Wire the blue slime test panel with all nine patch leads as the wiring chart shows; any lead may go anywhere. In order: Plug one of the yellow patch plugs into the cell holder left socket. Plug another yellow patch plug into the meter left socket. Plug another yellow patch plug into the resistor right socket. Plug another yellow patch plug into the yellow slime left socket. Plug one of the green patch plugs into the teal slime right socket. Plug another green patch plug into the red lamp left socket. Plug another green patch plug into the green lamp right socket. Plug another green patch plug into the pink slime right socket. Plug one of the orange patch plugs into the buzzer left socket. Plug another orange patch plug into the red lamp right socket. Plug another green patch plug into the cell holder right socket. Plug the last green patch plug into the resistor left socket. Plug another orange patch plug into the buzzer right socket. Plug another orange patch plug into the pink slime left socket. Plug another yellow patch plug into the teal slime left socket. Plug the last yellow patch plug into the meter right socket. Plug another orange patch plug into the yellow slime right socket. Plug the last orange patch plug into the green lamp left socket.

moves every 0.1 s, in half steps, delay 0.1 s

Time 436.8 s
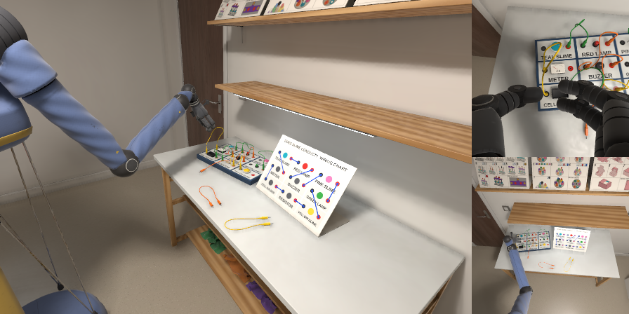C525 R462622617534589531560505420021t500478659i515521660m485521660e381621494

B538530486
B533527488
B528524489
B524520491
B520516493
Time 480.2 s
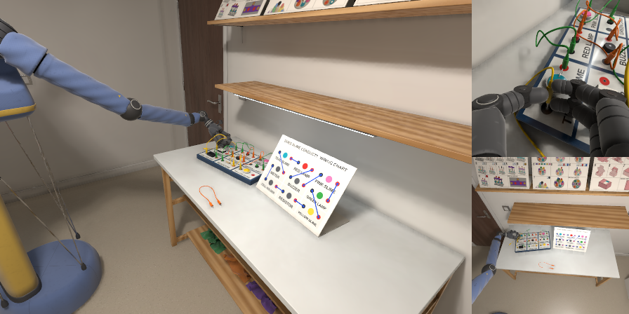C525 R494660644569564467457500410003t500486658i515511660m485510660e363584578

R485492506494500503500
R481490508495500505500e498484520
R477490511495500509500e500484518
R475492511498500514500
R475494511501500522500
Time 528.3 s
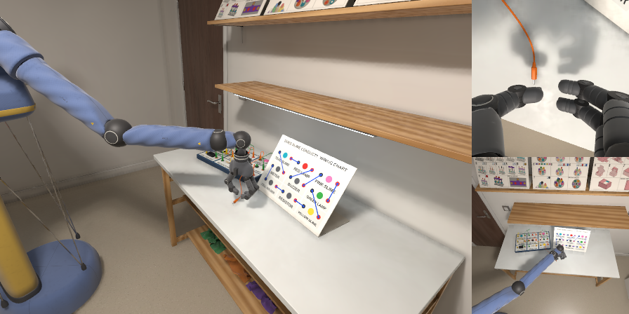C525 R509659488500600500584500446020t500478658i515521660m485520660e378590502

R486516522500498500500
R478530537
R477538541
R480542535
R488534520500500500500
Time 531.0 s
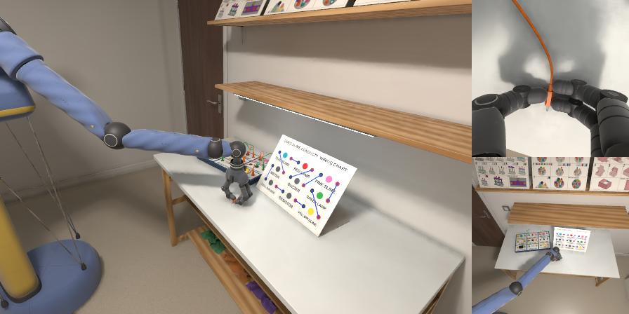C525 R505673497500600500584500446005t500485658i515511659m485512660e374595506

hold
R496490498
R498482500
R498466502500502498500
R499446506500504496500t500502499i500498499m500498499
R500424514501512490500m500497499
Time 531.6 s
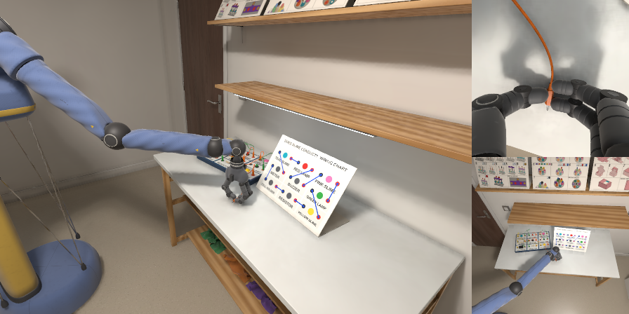C525 R505670498500600500584500446003t500486658i515511659m485511659e373596507

R505406524500518486500t500503499i500497499
R506394534500524482500m500497499
R509386543501530478500t500504498i500497499m500497499
R513396557503534473500m500496499
R518416570505534471500i500496499
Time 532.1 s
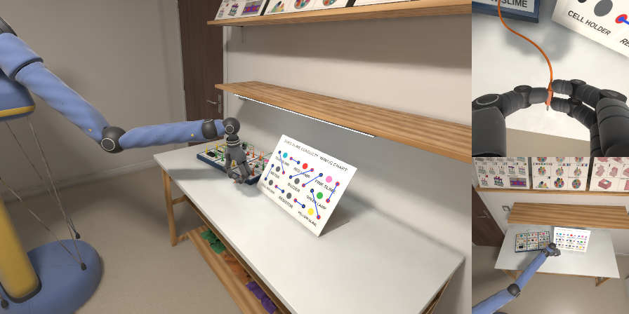C525 R508643506518598499569487429003t500486658i515510659m485511660e367602511

R526442585509534471500
R532464601510536469500t500505498m500496498
R534484615512536466500
R535494621514536466500
R535498625516536466500
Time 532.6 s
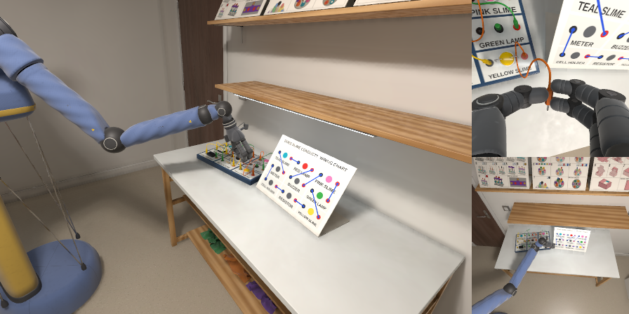C525 R516632529541591497541479411002t500486659i515510660m485511660e364605520

R537498622518534466500e488498582
R534504619518530466500
R531510611518528468500
R526522596519524470500
R521536578515520474500
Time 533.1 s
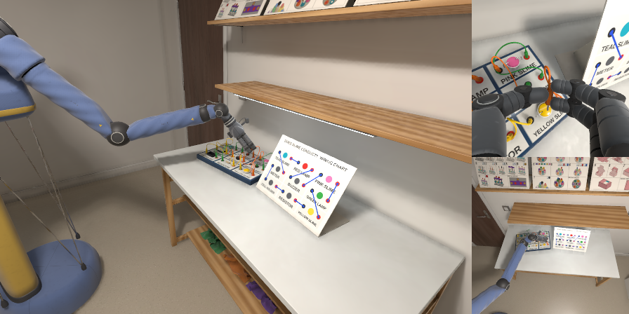C525 R528634563566575494505489401002t500486659i515510660m485511660e359604545

R515554557512514480500
R509564541510510485500
R503566528507506489500
R503556522505504491500e505492509
R502540514505504493500
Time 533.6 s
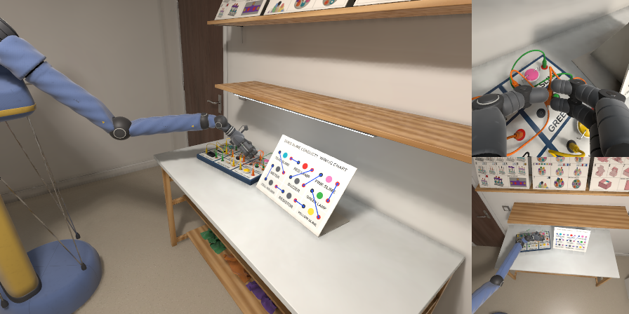C525 R532648575574567493493498400002t500486659i515510660m485511660e357603555

R499526510503502496500
hold
R496500502
hold
hold
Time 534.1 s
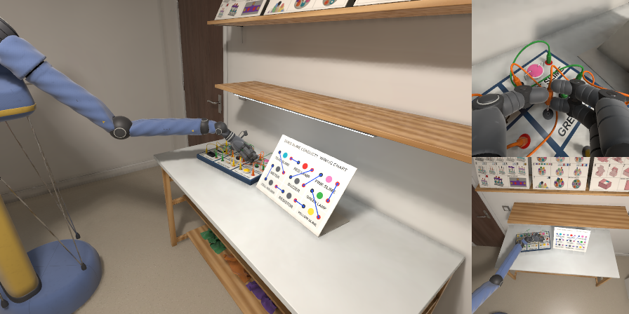C525 R533655578576565494491500400002t500486659i515510660m485511660e356603556

hold
hold
R498496498
hold
R498494498
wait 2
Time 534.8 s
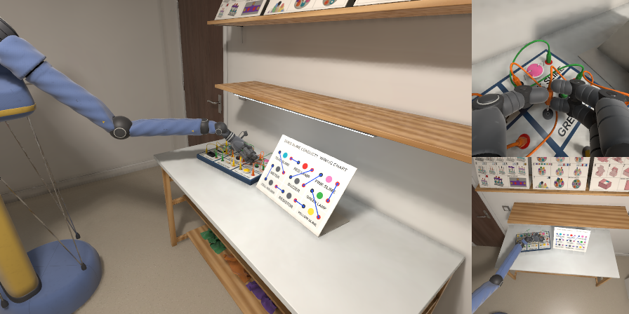C525 R533655578576565494491500400002t500486659i515510660m485511660e357603555

hold
R500504498
R502512496
R500514496
R496510498
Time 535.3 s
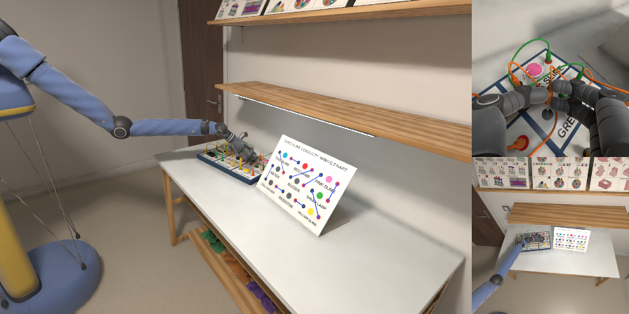C525 R534657577576565494491500400002t500486659i515510660m485511660e357602555

R492508499
R488506499
R486506500
R486508502
R490504501
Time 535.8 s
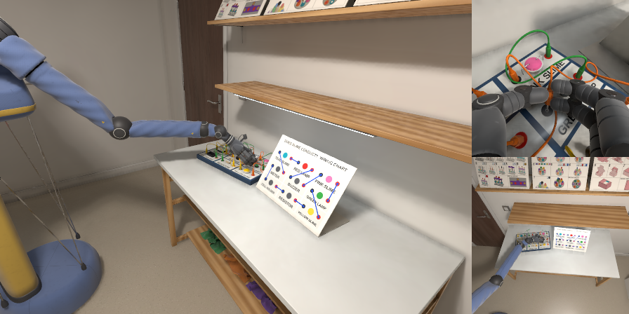C525 R532660577576565494491500400002t500486659i515510660m485511660e355604555

R490498499
R488498499
R486496502498500498500
R482494504496500498500
R478492505494500503500
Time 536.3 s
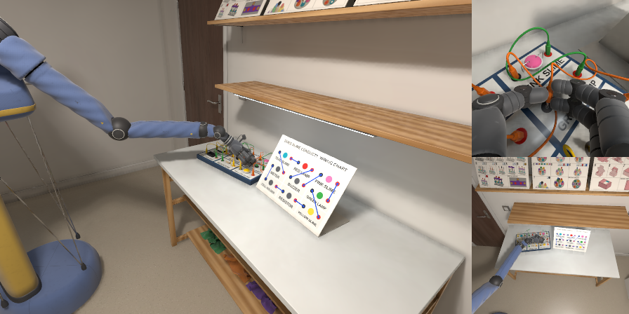C525 R531659577577564493491499400003t500485660i515510660m485511660e354605555

R476494503495500509500
R476496503495500513500
R478496503496500521500
R482496502497502529500
R490494499502502534500
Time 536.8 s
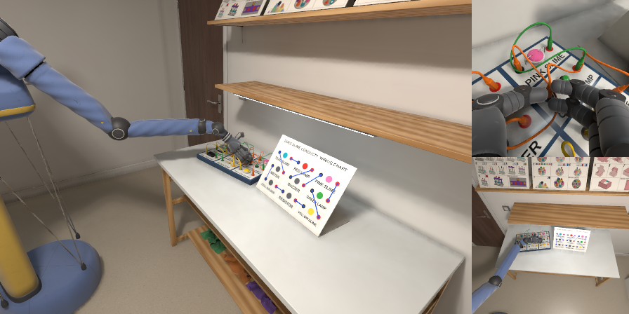C525 R526658579569572491492495400001t500485660i515509659m485507658e357602557

R496492498507502537500
R498492498509502541500t500506496i500496499m500499500
R500492498509502543500
R500496498509502543500
R500498498509500539500e603372482
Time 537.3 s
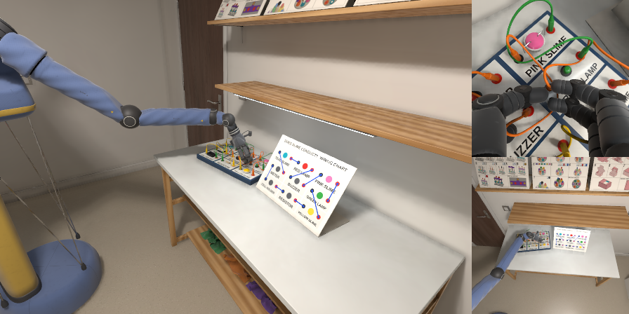C525 R525658579540591495491498400000t500486659i515510659m485506658e377580559

R496504497505500526500
R491508495
R490512497
R492514497
R495514495
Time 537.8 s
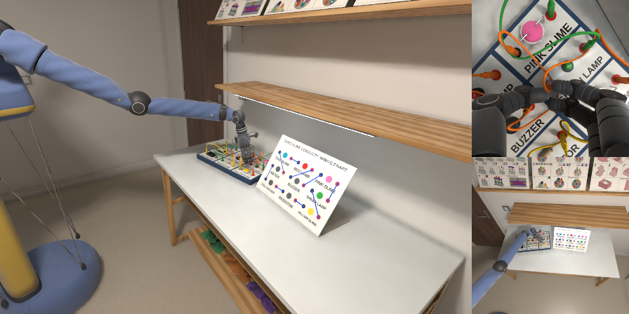C525 R525659578526596498491500400000t500485659i515510658m485506658e384572557

R497516494
R500516496
R500512498
R498508500
R494508501
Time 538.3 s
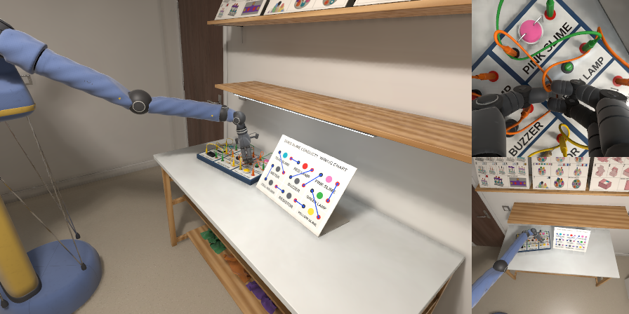C525 R525660578526597498491500400001t500485659i515510657m485506658e385570556

hold
R494510499
hold
hold
R494506499t500503499i500498501
R494502499t500499500i500499500
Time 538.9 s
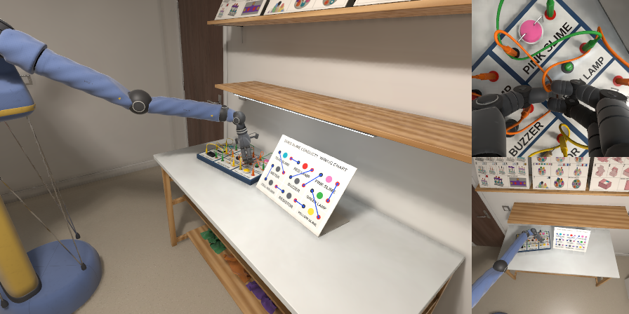C525 R525660578526596498491500400001t500485659i515510657m485506658e385570556

R494498499t500498500i500501500m500502500
R494496499t500497500i500503500m500503500
R494492501t500496500i500505501m500505500
R494488499t500492500i500511503m500512501
R492484499t500495500i500513504
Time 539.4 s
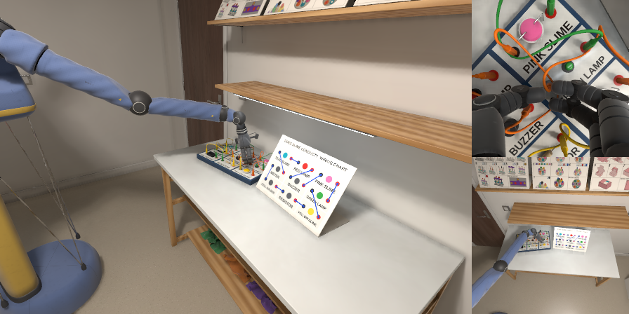C525 R525660578526597498491500400010t500480659i515514657m485511658e384571557

R486480498i500508503m500509502
R476470499i500503502
R468456500
R459440495499500492500m500501500
R452428488500498486500m500501500
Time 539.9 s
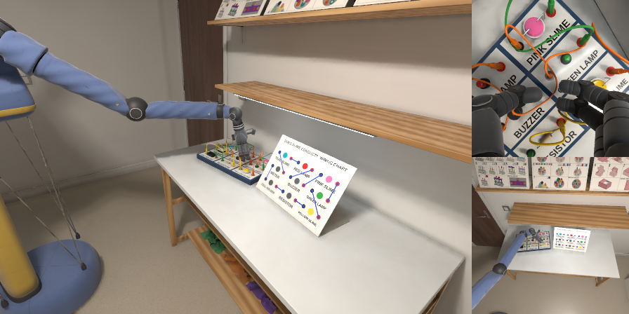C525 R519651578529596498491501400022t500477659i515521660m485520660e375583556

R445430480500496482500
R445432474499496476500e433578480
R440440471501496472500t500501499e423572499
R427444462498494470500e405572517
R409448450492494467500e385580514
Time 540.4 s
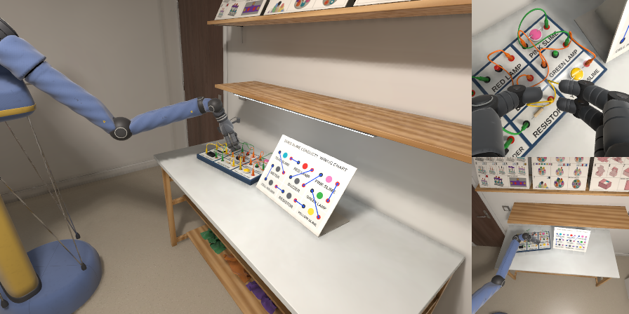C525 R505635573547588501496503400022t500477659i515521660m485521660e359603552

R393458446488492469500
R387466445485492476500
R391480447488492481500
R398494454494492485500
R411504462501494490500
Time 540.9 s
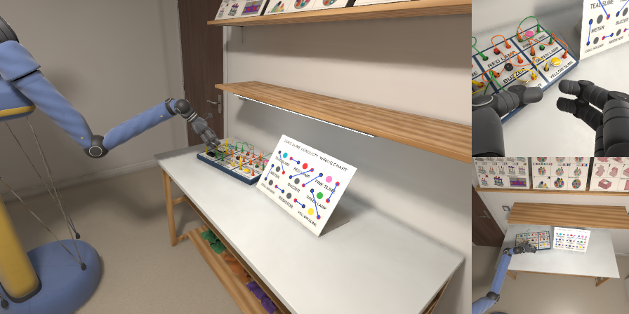C525 R475627558567574500505495400021t500478658i515521660m485521660e321627543

R428510470505494493500
R449510478505496495500
R466510486505498495500e442506533
R481506492e467502524
Re488500514
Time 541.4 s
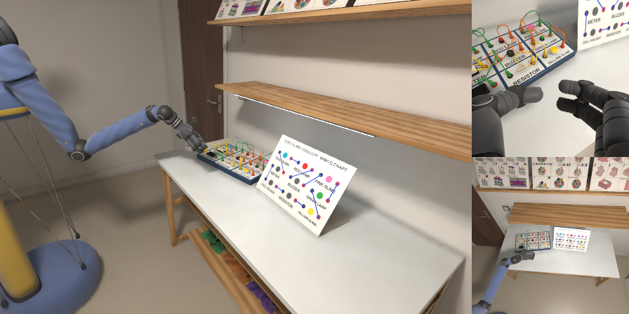C525 R464630553570571506509500400021t500478658i515521660m485521660e303632548

hold
hold
hold
Rt500496505i500504504m500505504
Rt500479516i500521516m500522516
Rt500456521i500547520m500548520
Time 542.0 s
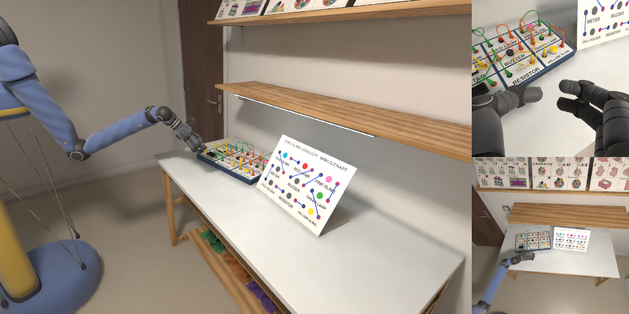C525 R463630553570571506508500400032t500472664i515527666m485527666e301632549

R498496498t500441514i500555514m500555514
Rt500451503i500548503m500548503
hold
Rt500488497i500513498m500513498
Ri500505499
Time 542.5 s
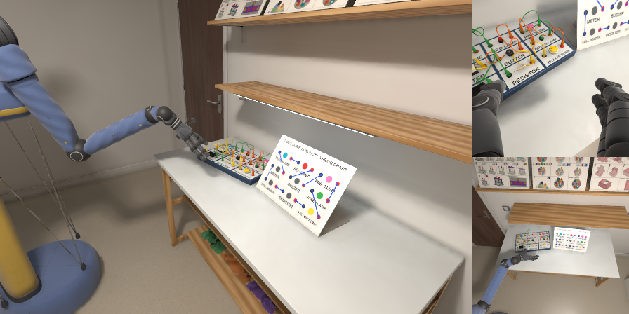C525 R463630553570571506508500400153t500410677i515588679m485589679e302632549

hold
hold
hold
hold
hold
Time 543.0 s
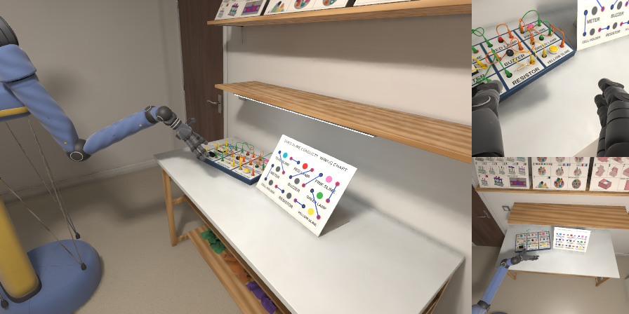C525 R463630553570571506508500400153t500408677i515591678m485591678e302632549

hold
hold
hold
hold
hold
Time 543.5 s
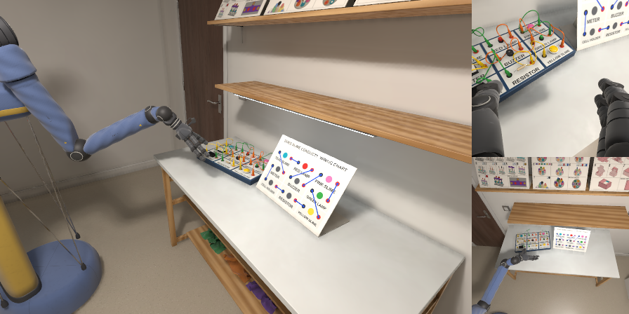C525 R463630553570571506508500400153t500408677i515591678m485591678e302632549

done
